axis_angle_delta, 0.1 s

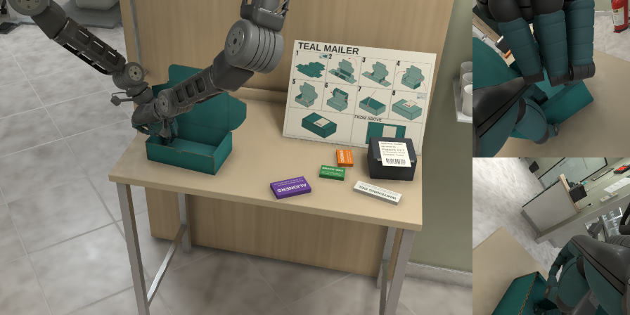R 0 140 885, 40 14 -91, -8 99 12, 0, tips 17 39 106, 19 51 108, 6 43 69, -10 42 61. L 62 147 821, 6 9 -99, -3 100 9, 10, tips 16 -37 122, 21 -62 124, 4 -63 124, -13 -61 122. Base. Camera -1166 -656 1807, 74 33 -59, 40 -92 -1

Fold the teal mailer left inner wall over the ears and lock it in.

right position: 0.0 0.0 0.0; thumb: 0.0 0.1 -0.1; index: 0.0 -0.1 -0.1; middle: 0.0 0.0 0.0; ring: 0.0 0.0 0.1
left position: 0.1 0.2 0.0; rotation: -0.71 0.00 -0.71 0.7; gripper: 0.0; thumb: 0.3 -2.2 -0.9; index: -0.1 1.3 -0.4; middle: 0.0 0.7 -0.2; ring: 0.0 0.0 0.0
base: 0.0 0.0 0.0
